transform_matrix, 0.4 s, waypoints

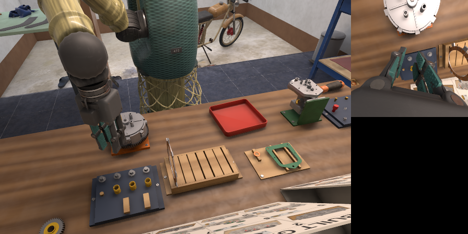R 836 -366 119, 1 0 -100, 57 82 1, 28. Base. Camera 1266 -308 529, -73 20 -65, 29 96 -4
matrix: -0.821 0.570 0.008 0.836 0.570 0.821 0.001 -0.366 -0.006 0.006 -1.000 0.119; gripper: 0.028
base: 0.000 0.000 0.000

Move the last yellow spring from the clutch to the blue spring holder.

matrix: -0.426 0.905 -0.004 0.737 0.905 0.426 0.009 -0.347 0.010 0.000 -1.000 0.129
